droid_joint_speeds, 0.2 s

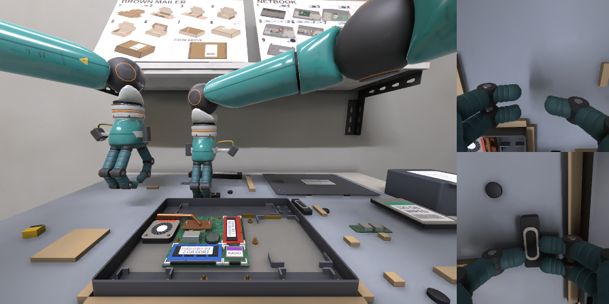R joints 115 23 -85 63 96 -81 -113, 559 58 816, 0 0 -100, -100 5 0, 12, tips 0 -16 130, 12 13 131, -12 14 131. L joints 104 69 -76 101 -86 85 51, 523 212 854, -1 0 -100, 100 -8 -1, 22, tips 0 20 130, 12 -19 131, -12 -19 131. Torso joints 392. Base. Head 0 8. Camera 189 0 978, 99 0 -14, 0 -100 0

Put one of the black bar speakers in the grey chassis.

[0.01, 0.00, 0.01, -0.01, 0.00, -0.01, 0.00, 0.92, 0.000, 0.011, -0.009, 0.000, 0.000, 0.000, 0.000, -0.005, -0.004, 0.00, 0.00, 0.00, 0.01, 0.00, 0.00, 0.00, 0.82, 0.000, 0.000, 0.000, 0.000, 0.000, 0.000, 0.000, 0.000, 0.000, 0.000, 0.000, 0.000, 0.00, 0.00, 0.00]
